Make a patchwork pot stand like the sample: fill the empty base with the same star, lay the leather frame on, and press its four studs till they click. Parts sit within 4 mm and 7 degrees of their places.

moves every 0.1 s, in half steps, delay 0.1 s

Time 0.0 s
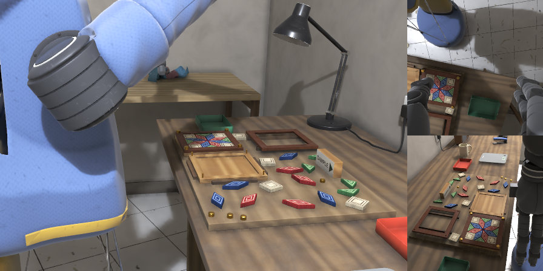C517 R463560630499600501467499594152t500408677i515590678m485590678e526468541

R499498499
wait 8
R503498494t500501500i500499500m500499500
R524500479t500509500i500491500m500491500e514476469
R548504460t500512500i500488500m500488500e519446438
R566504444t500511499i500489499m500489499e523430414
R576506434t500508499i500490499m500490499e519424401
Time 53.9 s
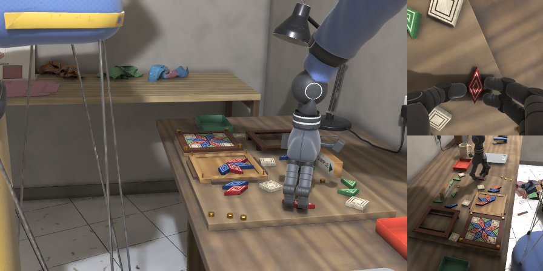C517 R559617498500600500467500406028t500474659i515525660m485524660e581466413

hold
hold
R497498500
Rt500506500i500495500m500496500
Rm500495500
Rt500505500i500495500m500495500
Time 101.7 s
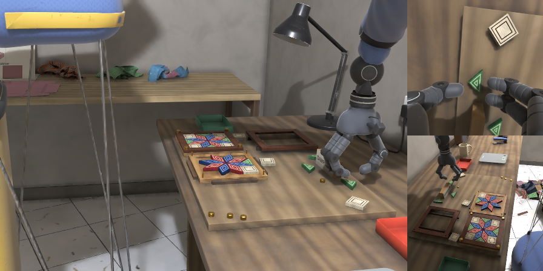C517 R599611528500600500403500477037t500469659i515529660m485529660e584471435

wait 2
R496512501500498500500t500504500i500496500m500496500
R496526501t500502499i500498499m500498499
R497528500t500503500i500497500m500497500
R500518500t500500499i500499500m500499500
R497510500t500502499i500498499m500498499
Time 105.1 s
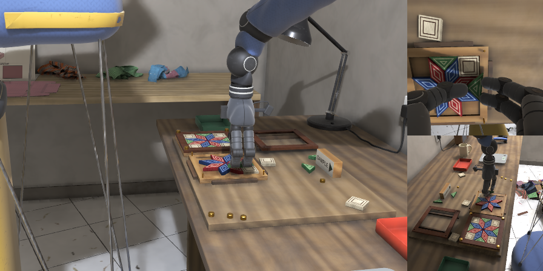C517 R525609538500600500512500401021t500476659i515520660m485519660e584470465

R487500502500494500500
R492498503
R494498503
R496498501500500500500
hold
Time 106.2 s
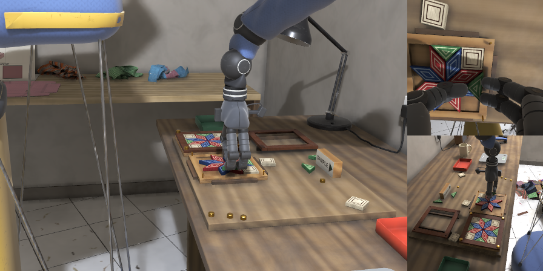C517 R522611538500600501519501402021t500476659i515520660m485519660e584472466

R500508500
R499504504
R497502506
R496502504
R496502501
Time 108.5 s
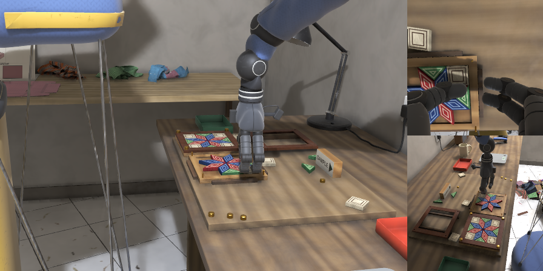C517 R535610532501600502504502400026t500474659i515524660m485523660e585469451

R621494437497542500500
R618498437499542501500
R618500437500542500500
R618500437499542499500
R610500440499538499500e490488442
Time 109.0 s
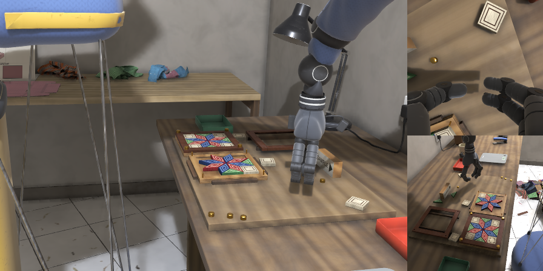C517 R568610514500600501465501407026t500474659i515524660m485523660e584463424

R596502448499534499500
R572502461499526499500
R542502477499516499500
R521500490499508499500
R510498496499504499500
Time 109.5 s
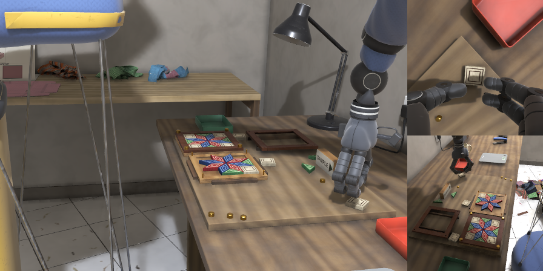C517 R591611501499600500440500420026t500474659i515524660m485523660e582461413

R503498497
R501498499501502499500
hold
hold
R499498501
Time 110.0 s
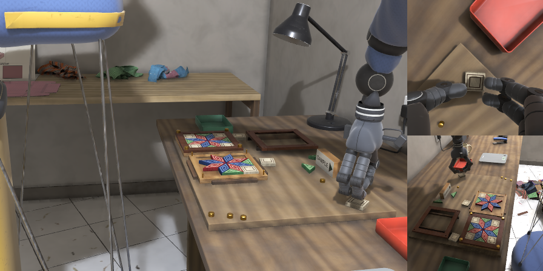C517 R593611500500600500438500422026t500474659i515524660m485523660e582461412

hold
hold
R497506500t500493500i500508500m500508500
R499514499
R499518499t500494500
R499516501
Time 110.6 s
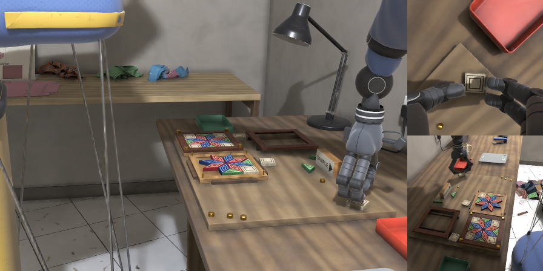C517 R593613499500600500438500421037t500470659i515529660m485529660e582463413

R497516503
R499512501
R497506500
hold
hold
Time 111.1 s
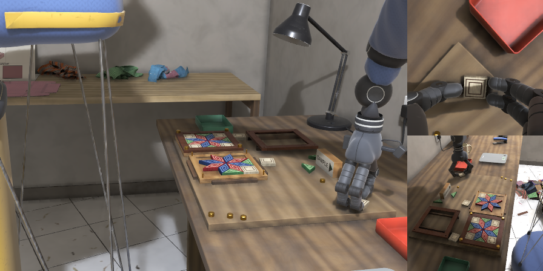C517 R593617500500600500438500421042t500467659i515531660m485531660e582465414

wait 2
Rt500506500i500495500m500495500
Rt500507500
Ri500495500m500495500
Rt500498500i500499500m500499500
Rt500500499i500498499m500498499
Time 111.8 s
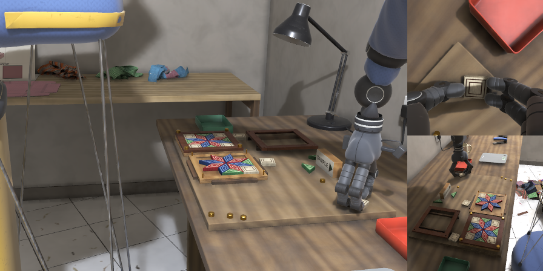C517 R593617499500600500438500421034t500471659i515528661m485528661e582465414

R499498501t500502498i500497498m500497498
R497494503i500498499
R490480510500502500500t500503499i500497499m500497499
R476466524500506500500
R447468554499516499500t500504498e509500537
R421478583497526500500t500505498i500496499m500496499e513510564
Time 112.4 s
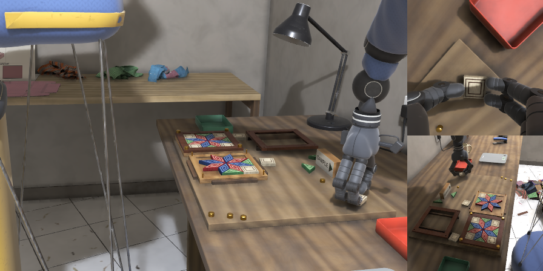C517 R591614502500600501436500423033t500471659i515527660m485526660e582464414

R406484598499530501500e512522579
R405488603500530500500
R402490603500530500500
R402492600499530501500
R403492601500530500500
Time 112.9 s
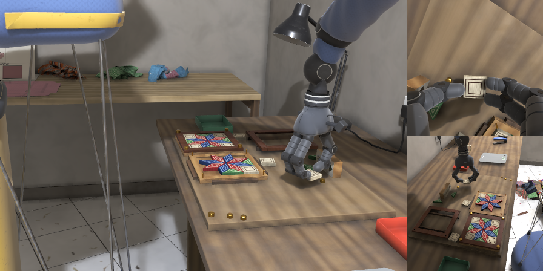C517 R567610527500600500418500443033t500471659i515526660m485526660e584470435

R402494603500530500500e491536609
R403496601499530499500e488532612
R403496601500530500500e480538612
R413500588500526500500e477536598
R428500573500522500500
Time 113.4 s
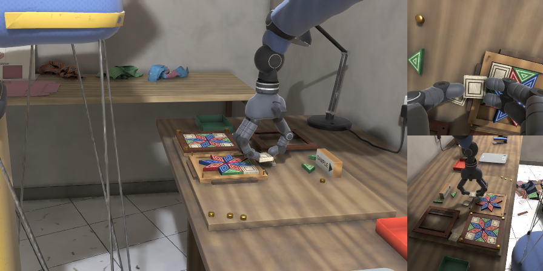C517 R542609555500600500405500469033t500471659i515526660m485526660e582480465

R452500548500516500500
R473500527500508500500
R486500514500504500500
R490500507
R493500504
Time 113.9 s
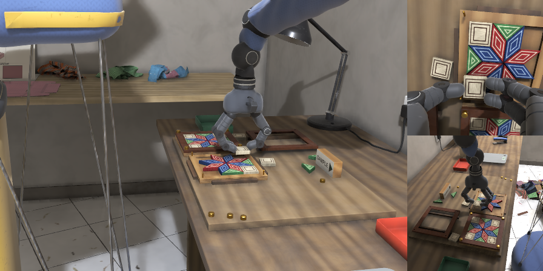C517 R530610567500600500402500481033t500471659i515526660m485526660e577485479

hold
R497498503
hold
hold
hold
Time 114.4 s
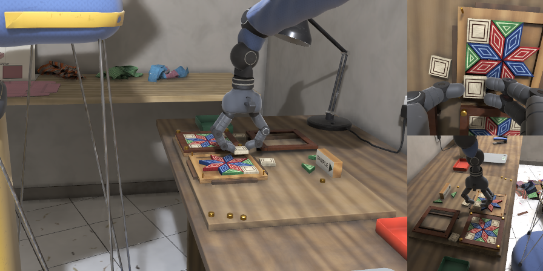C517 R529610568500600500402500481033t500471659i515526660m485526660e577486480

R499508504501502501500
R499518504
R499516501
R497508500
R497504500
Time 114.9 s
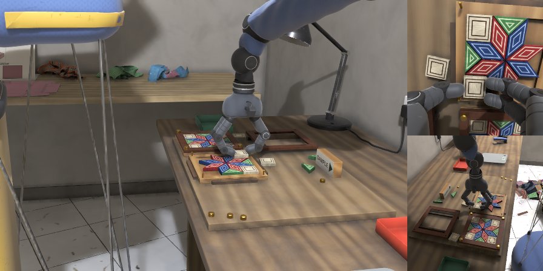C517 R530613568499600500402499482033t500471659i515526660m485526660e577488479

R496502499
R497502500
hold
R499500501
hold
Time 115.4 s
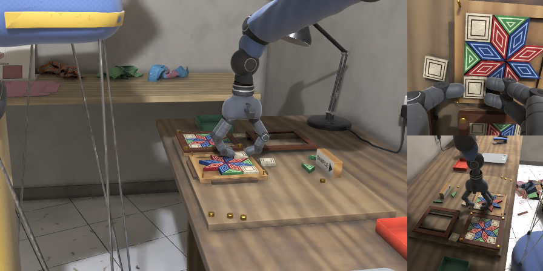C517 R529614568499600500402499482033t500471659i515526660m485526660e576489479

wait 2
Rt500503499i500498500m500498500
Rt500501500i500499500m500499500
Rt500498500i500502500m500502500
hold
Rm500503500
Ri500502500
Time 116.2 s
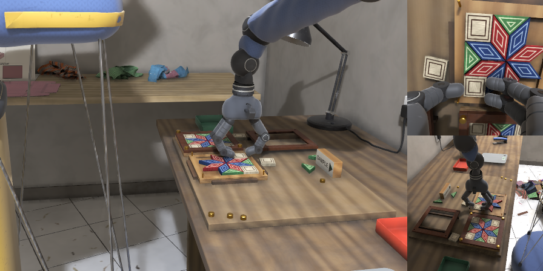C517 R529614568499600500402499482035t500470659i515528660m485528660e576489479

R499490510500508500500i500501500m500501500
R500476525500522500500
R502472555500548500500
R502480589499578499500
R504488610499596499500e464526582
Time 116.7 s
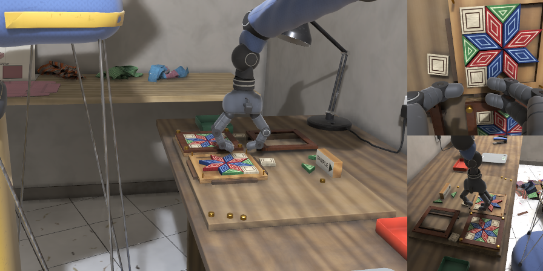C517 R530611574499600501400499501038t500469659i515529660m485529660e575489482

R504494619499602499500e458528588
R507496619499604499500e453530588
R505500617500604497500e446532587
R505500609500598497500e451504592
R502504595500586497500e464460596
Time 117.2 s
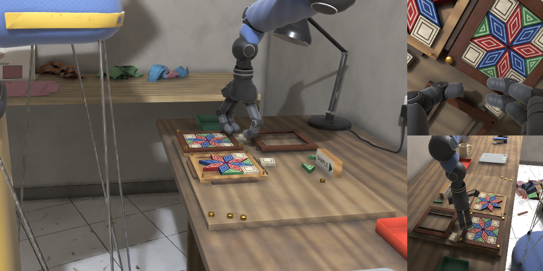C517 R532609605499600500443499582038t500469659i515529660m485529660e563497506

R502504572500564497500e475450579
R502502544501538499500e485466550
R500502520501520499500e492486523
R501498510501512499500
R500500506501506499500
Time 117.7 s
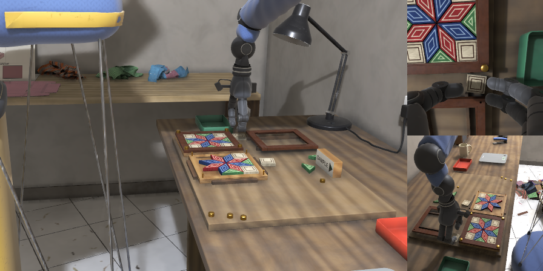C517 R533611622499600499492501600038t500469659i515529660m485529660e557488524

R497500503501502499500
R496498501
R497496500500502500500
hold
hold
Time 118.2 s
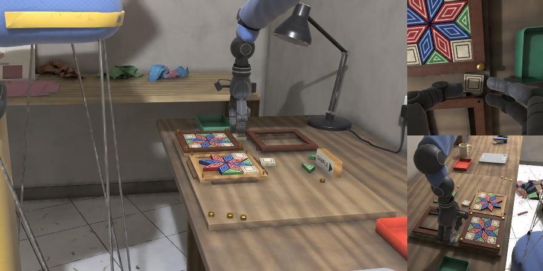C517 R533611623500600500496500600038t500469659i515529660m485529660e556489524

hold
hold
R499498499
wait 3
R501508499500486500500t500496500i500504500m500504500
R501518499500476500500
R499518499500480500500t500497500
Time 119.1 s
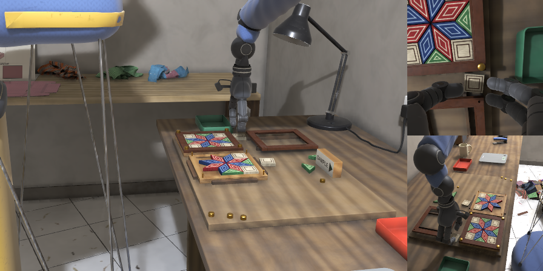C517 R534612622500600500492500600039t500468659i515530660m485530660e556489524

R499516499501488499500
R501516499
R500512500
R497506500
hold
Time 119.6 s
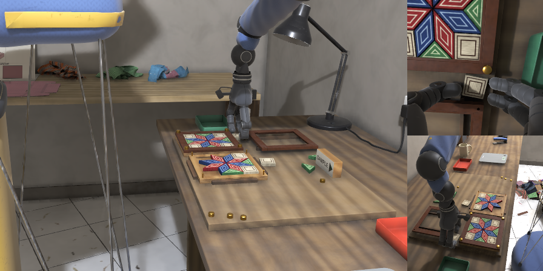C517 R534617622500600500482500598045t500465659i515533660m485533660e555490525

hold
hold
Rt500503500i500495500m500495500
hold
Rt500503500i500495500m500495500
Rt500506500i500495500m500495500
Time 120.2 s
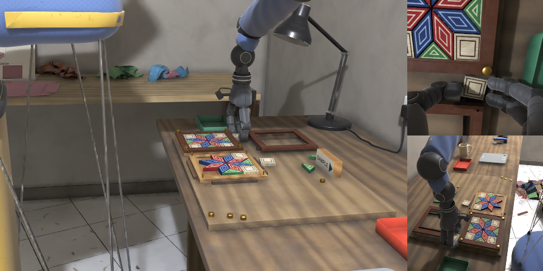C517 R534617622500600500482500598039t500468659i515529660m485529660e555491525

Rt500505500i500495500m500495500
Ri500495500m500495500
Rt500500499i500499499m500499499
Rt500502498i500498498m500498498
Rt500504497i500497498m500497498
hold
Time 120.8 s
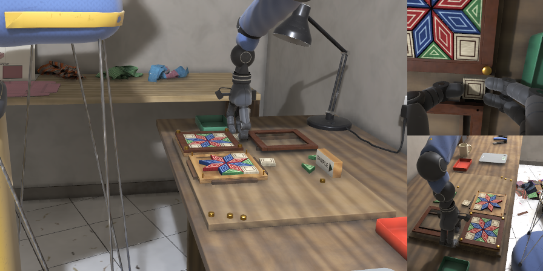C517 R534617622500600500482500598033t500470659i515526660m485526660e555491525

R499486499t500506498i500496499m500496499
R499468499
R496454484
R487448459e534468469
R477452427e549446456
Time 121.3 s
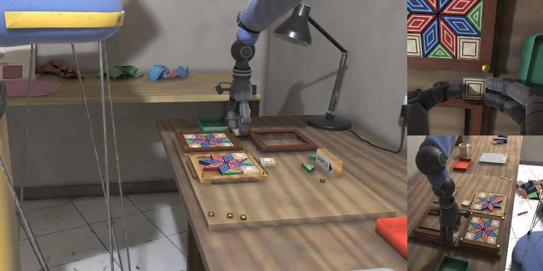C517 R534612621501600500482500598033t500470659i515526660m485526660e557488523

R471462398499500501500e555452439
R465476381e553470423
R464486374e548462429
R465490376e540468430
R464496377e536490421
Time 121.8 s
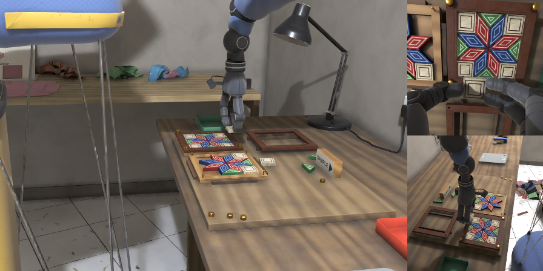C517 R526603594501600501482499598033t500470659i515526660m485526660e571476506

R462502376e530506418
R462504376e525508421
R462508379
R462512381
R465516393
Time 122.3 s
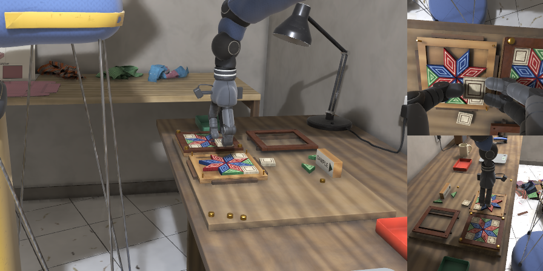C517 R516603561500600501482499598033t500470659i515526660m485526660e579476484

R471518410e508516438
R477520435e504514456
R487516465
R493512484
R496508493
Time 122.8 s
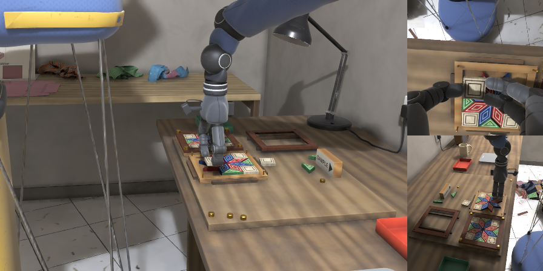C517 R510608539500600501482499598033t500470659i515526660m485526660e581481470

R497504497
R499500499
hold
R497498500
hold
